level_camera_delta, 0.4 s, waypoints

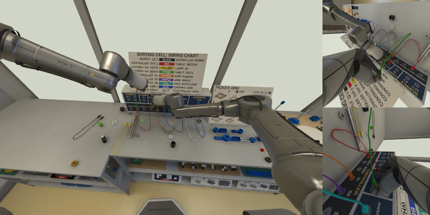R -21 534 611, 2 65 76, -100 -2 4, 17, tips 15 27 134, 16 74 136, 7 47 80, -11 43 71. L -132 347 528, -22 62 75, -90 -43 9, 0, tips 17 -39 135, 17 -60 136, 7 -49 67, -11 -47 60. Base. Camera 1499, 0 70 72, 100 0 0

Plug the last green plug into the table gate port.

R511470474500500500499t500501500i500499500m500500500r500500500 L503517501500500500500t501482494i503517493m500500500r500500500 B500500500
